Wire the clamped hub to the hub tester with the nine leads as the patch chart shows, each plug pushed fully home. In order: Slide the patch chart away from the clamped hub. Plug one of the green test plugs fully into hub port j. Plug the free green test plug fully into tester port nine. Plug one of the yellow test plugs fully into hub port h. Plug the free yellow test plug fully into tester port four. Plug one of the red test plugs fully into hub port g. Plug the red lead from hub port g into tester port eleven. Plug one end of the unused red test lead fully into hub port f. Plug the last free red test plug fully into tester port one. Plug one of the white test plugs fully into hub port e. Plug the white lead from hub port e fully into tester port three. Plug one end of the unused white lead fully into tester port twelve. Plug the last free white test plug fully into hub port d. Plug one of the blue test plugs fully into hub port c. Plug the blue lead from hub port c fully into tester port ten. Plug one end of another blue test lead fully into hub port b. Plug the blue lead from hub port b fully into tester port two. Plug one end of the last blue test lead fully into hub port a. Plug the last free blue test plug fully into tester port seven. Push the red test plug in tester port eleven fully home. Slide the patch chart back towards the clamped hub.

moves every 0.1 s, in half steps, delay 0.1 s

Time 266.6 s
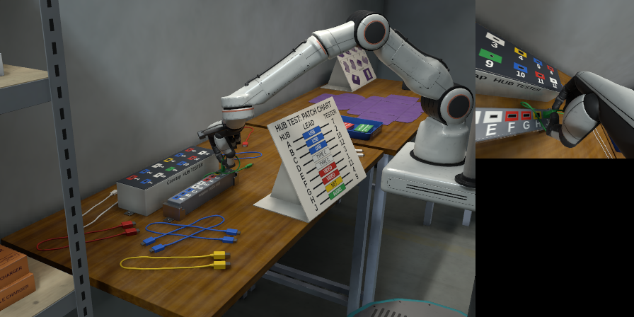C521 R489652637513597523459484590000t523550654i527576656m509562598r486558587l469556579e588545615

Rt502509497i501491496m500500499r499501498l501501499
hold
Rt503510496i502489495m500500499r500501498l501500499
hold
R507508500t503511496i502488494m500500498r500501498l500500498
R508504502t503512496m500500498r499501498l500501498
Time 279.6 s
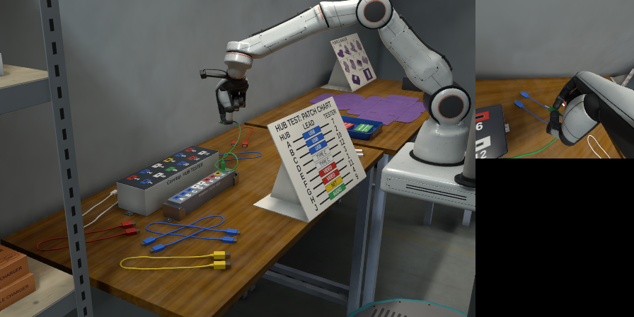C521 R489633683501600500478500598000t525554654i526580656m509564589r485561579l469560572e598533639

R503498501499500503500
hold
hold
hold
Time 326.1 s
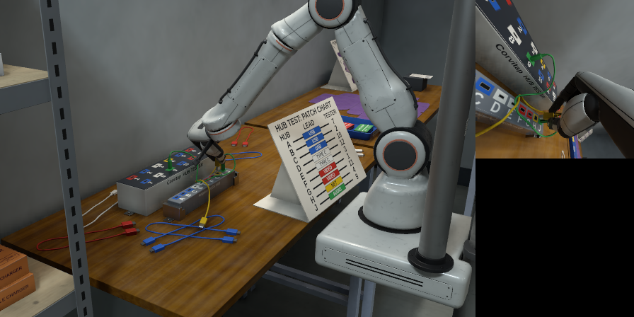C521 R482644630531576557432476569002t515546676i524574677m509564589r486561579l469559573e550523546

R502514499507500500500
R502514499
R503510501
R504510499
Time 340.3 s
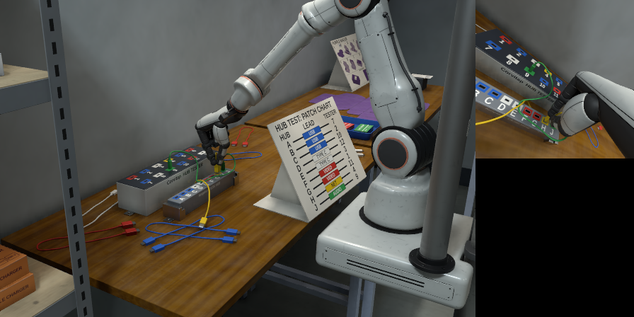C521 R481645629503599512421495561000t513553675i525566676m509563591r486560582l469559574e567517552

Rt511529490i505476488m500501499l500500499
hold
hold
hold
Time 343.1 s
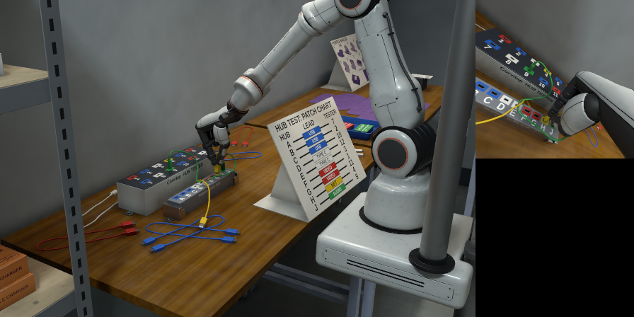C521 R482645629503599512421495561000t513552675i525565676m509564589r486561580l469559572e567517552

R512546499
R511546498
hold
hold
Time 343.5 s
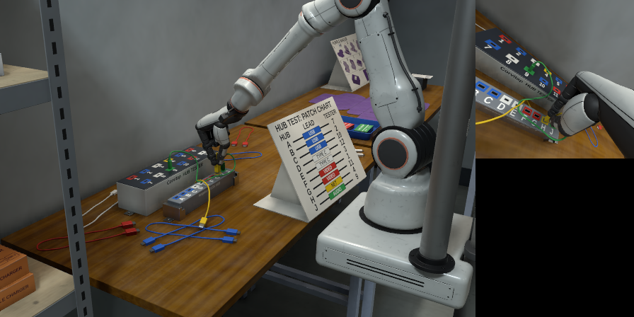C521 R481645629503599512421495561000t513553675i525566676m509564589r486561580l469559572e567517552

hold
hold
hold
hold
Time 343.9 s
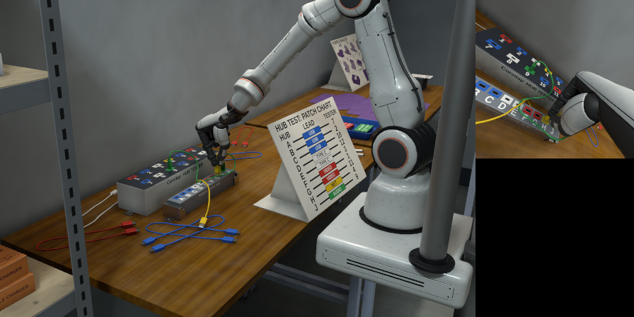C521 R482646628503599512421495561000t513552675i525565676m509564589r486561580l469559572e567517552

hold
R510540501
R509542499
R509546499
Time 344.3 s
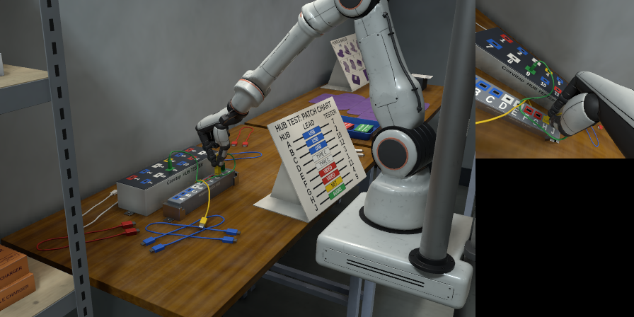C521 R482646628503599512421495561000t513552675i525565676m509564589r486561580l469559572e567517552

R510546501
hold
hold
R510534501t510528491i504477489r499500499
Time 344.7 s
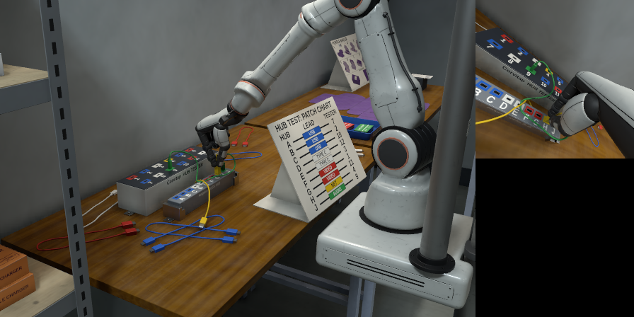C521 R481646628502599512421494561000t513552675i525565676m509564589r486561580l469559572e567517552

R511520498t510525493i504481491
R511506498t510522494i503483492
R508496497t509519494i503483492
R507494500t508517495i503482493
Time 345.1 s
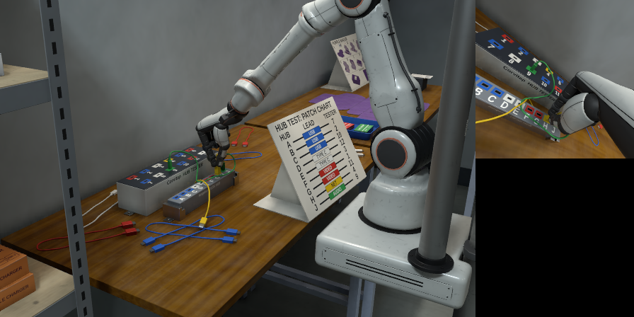C521 R482645628504599511421496561000t517556675i524569677m509564589r485561579l469559572e568516551

Rt506516495i503483493
Rt506515495
Rt506514496i503484494
R503498501
R503496501t505509497i501492496m500499503r500499502l501499502
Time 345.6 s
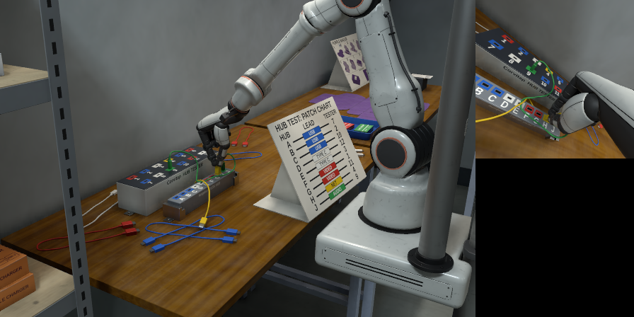C521 R483645628504599511421496561000t517555676i525569677m509564589r485561579l469559572e569516551

R503494501t505499499i498510501m500498510r500499506l501498504
Rt504492501i497520503m500500511r501495510l501497510
R503496501t504491501i498516501m500499511r500497511l501498506
Rm500499507r500499507l500499503
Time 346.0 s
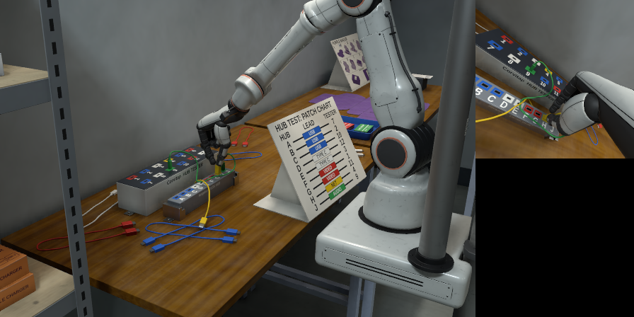C521 R483644628504599511421496561003t521549676i522585679m509563601r486556590l470556581e569516551

R502500499r500500503l500500502
Rr500500502
Rl501500502
Rl501500502
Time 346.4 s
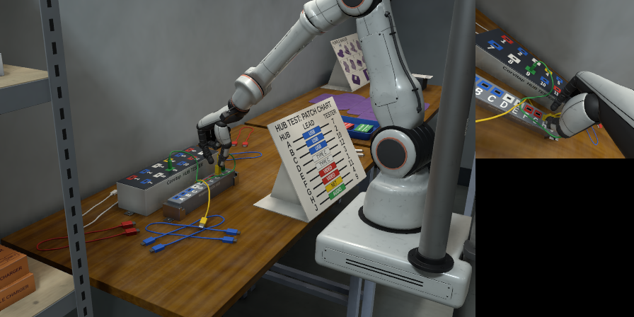C521 R483644628504599511421496561006t521546676i522586678m509562605r486557594l470556583e569516551

Rl501500502
hold
hold
R502500499
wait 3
R505500504
R507500510
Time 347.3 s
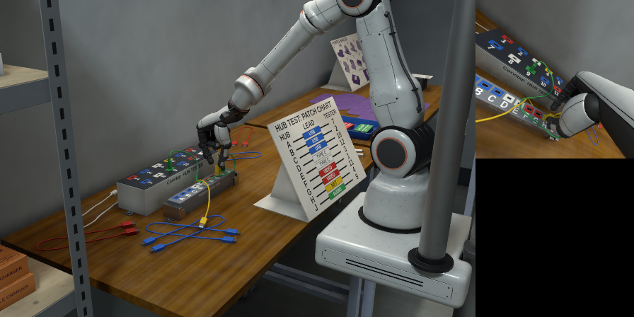C521 R483645628504599511421496561006t521546676i522586678m509562605r486557594l470556584e569516551

R505498511
R504498509
hold
hold
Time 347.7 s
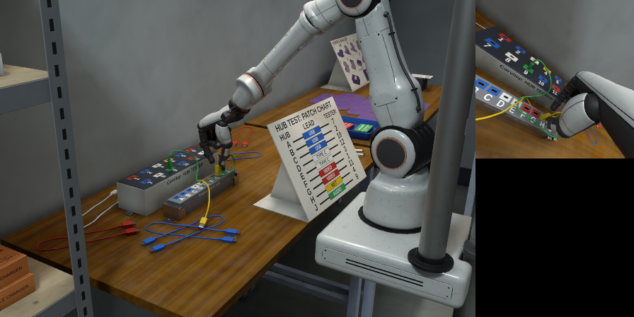C521 R483645630504599511421497561006t521546676i522586678m509562605r486557594l470556584e569516552

hold
Rt500504500i500496500
R503496501
Ri500495500
R502500499t500503500i501495500
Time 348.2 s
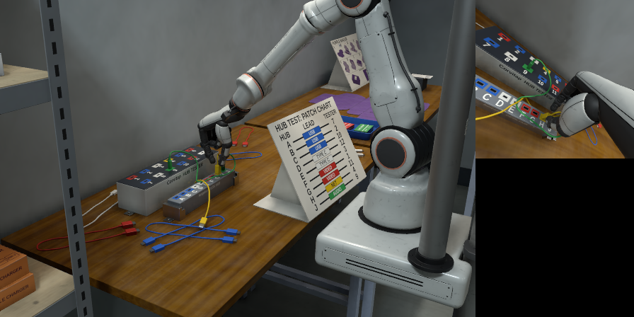C521 R484644630504599511421496561001t522550676i522583678m509562605r486557594l470556584e569516552

R502500499t500503500i501495500
R502498499t500498500i501495500
Rt500498500i500495500
Rt500502499i500498499
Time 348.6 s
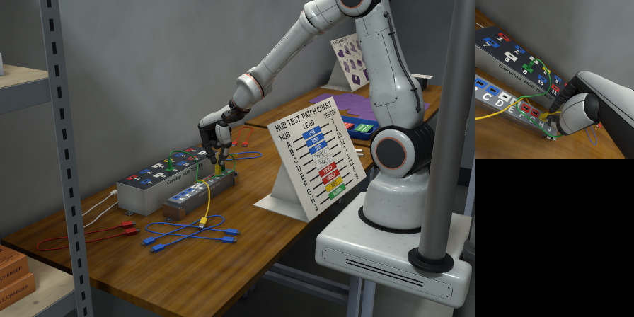C521 R484645630504599511421496561000t522550676i523577678m509562605r486557594l470556584e569516552

R502500499t501513497i502490496m500500497r500501497l500500498
Rt502523493i504481491m500499495r500500496l500500496
Rt503530489i505473488r500500496l501501496
Ri504474488m500500495r500500496l501501496
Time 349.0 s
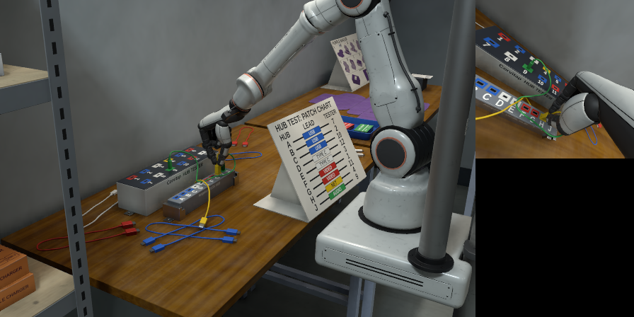C521 R484645630504599511421496561000t522553676i525574677m509561601r486557591l470556581e569516552

R500500500m500500495r500500496l501501497
R502506499r500501496l501501497
R502512499i504474488m500500496r500501496l500501497
R503518501m500500496r500501496l500501497
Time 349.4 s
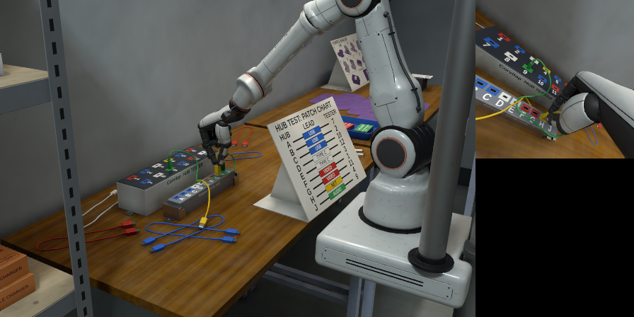C521 R484645630504599511421496561000t522554676i525574677m509561596r486557586l470557577e568516552

R503524501
Rm500501496r499501497l500501497
R504524499
Rm500502498r499502498l500501498
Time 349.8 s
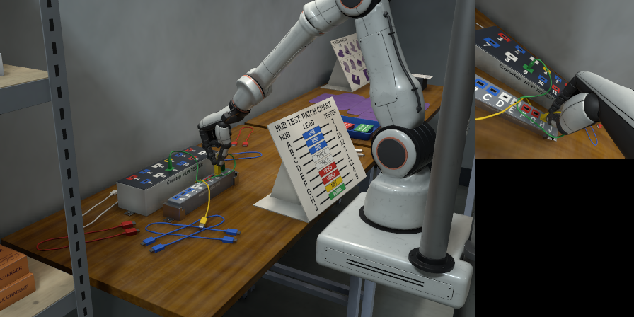C521 R483645630503599511421496561000t522554676i524574677m509562591r486558582l469559574e568517552

hold
hold
R506526501m500501499r500502499
R507530500
R506532498
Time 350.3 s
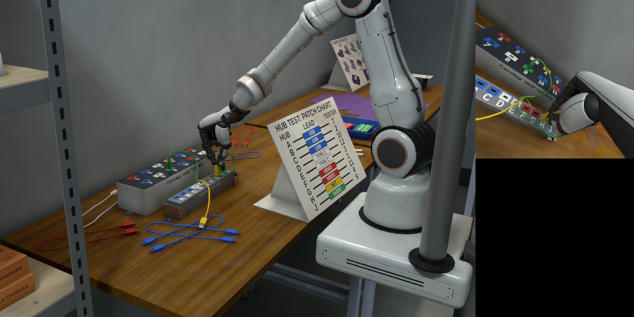C521 R483645630503599511421495561000t522554676i524574677m509564589r486561580l469559572e568517552

R506536498
hold
R508534502
hold
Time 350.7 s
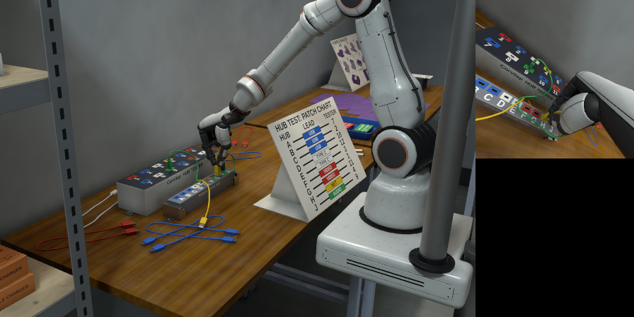C521 R483645629503599512421495561000t520555675i524574677m509564589r486561580l469559572e568517552

hold
R509524499t504524492i504477490
R509514499t503521492i503479491
R507504500t504520493i504480492
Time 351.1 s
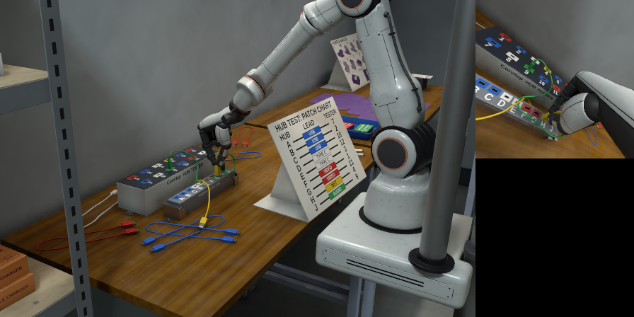C521 R483645629503599511421496561000t520555675i523574677m509564589r486561580l469559572e568517552

R507496500t503519494i503481493
R507496500t503518494i503482493
hold
R504498499t503518494
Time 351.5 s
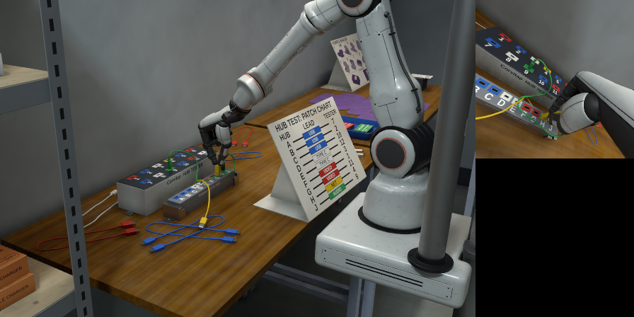C521 R484645629504599511421496561000t520554676i523575678m509564589r486561580l469559572e569516551

Rt503517494
Ri503483493
R504496499t503517495
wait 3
R503494501
hold
R503494501
hold
hold
Rt503514495i503485494m500499501l500500501
Rt503504498i501496498m500501505r500498505l501499502
